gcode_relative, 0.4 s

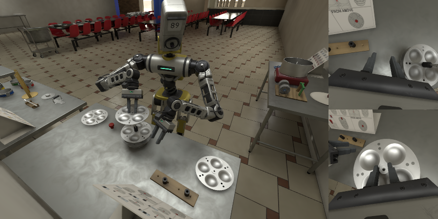R 430 -92 228, 57 17 -80, 28 -96 0, 25. L 520 84 158, 48 -31 -82, -55 -83 0, 39. Base. Camera 1003 310 740, -75 -28 -60, -34 94 -1

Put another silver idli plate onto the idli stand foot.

T1 G91 G1 X-0.8 Y1.0 Z-4.7 A0.0 B0.0 C0.0 S0.1
